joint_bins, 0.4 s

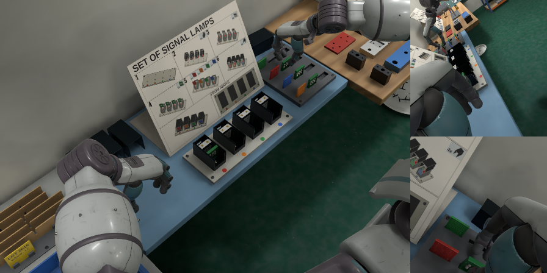R joints 79 63 -62 111 45 -64 51, 734 -328 65, 0 1 -100, 100 -2 0, 21, tips 22 37 153, 30 79 155, 6 79 155. L joints 110 77 -88 105 122 -70 -71, 598 381 165, 1 0 -100, 1 100 0, 62, tips 21 -16 153, 30 -99 155, 5 -99 155. Torso joints 439. Base. Camera 62 722 1173, 44 -44 -78, -71 -71 0

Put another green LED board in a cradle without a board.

127 127 128 127 127 129 128 41 128 129 128 128 126 128 128 126 128 128 128 128 128 128 128 128 133 128 128 128 128 128 128 128 128 128 128 128 128 128
